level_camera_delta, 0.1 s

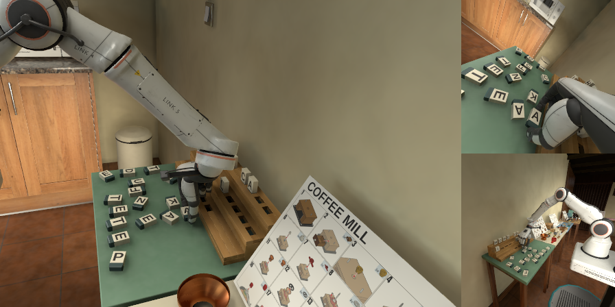R -73 597 797, -1 100 3, -36 -3 93, 28, tips 21 32 177, 22 100 178, 9 62 105, -14 57 94, -31 55 84. Base. Camera 620, 4 46 89, 100 -8 0

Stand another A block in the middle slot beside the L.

R500501500500500500484t501510498i501490498m500499495r500500496l501501496 B500500500
